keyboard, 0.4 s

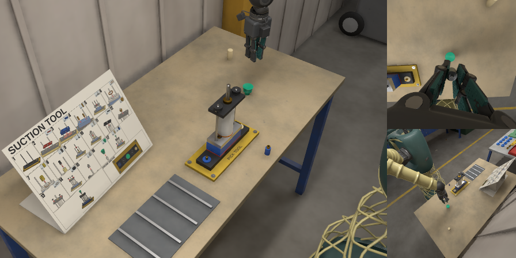R 226 868 1300, 0 100 1, 84 -1 55, 18. Base. Camera 1058, 0 69 72, 100 -1 0

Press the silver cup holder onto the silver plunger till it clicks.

> a35 r38 s79 q5 x18
